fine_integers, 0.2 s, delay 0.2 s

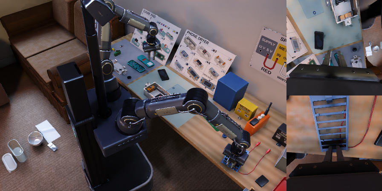R 438 -583 801, 0 0 -100, 38 -93 0, 13. L 422 231 962, 0 0 -100, -98 21 0, 21. Base. Camera -296 -962 2010, 34 62 -71, 88 -48 0
43811,-58339,80080,-30809,-6017,52,1277,42227,23054,96212,19703,-24449,-43,2077,0,0,0

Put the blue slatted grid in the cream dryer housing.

43639,-56670,86907,-30670,-6689,62,0,42214,23071,96219,19703,-24448,-38,2077,0,2,0
